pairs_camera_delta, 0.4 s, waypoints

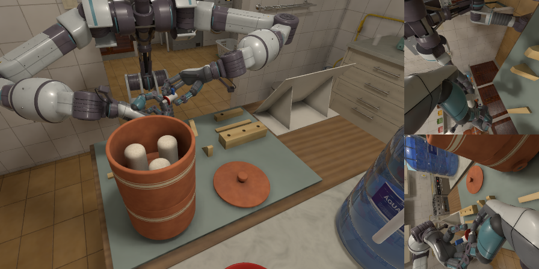R -133 -117 803, 65 -54 53, 55 82 15, 1, tips 24 41 133, 27 70 136, 9 55 79. L -107 -136 823, -64 72 -26, 72 46 -52, 42, tips 22 -27 153, 30 -89 155, 6 -89 155. Base. Camera 656, 2 -77 -64

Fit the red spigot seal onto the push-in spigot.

R: position x=-2 y=+0 z=+1 rotation rx=-3.4 ry=-0.3 rz=+3.0 grip=-1 thumb thumb_x=+0 thumb_y=+4 thumb_z=-2 index index_x=+0 index_y=-5 index_z=-2 middle middle_x=+0 middle_y=-1 middle_z=+1 | L: position x=+0 y=+0 z=+0 grip=-1 thumb thumb_x=+0 thumb_y=+0 thumb_z=+0 index index_x=+0 index_y=+0 index_z=+1 middle middle_x=+0 middle_y=+0 middle_z=+0 | base forward=+0 left=+0 turn_left=+0.0
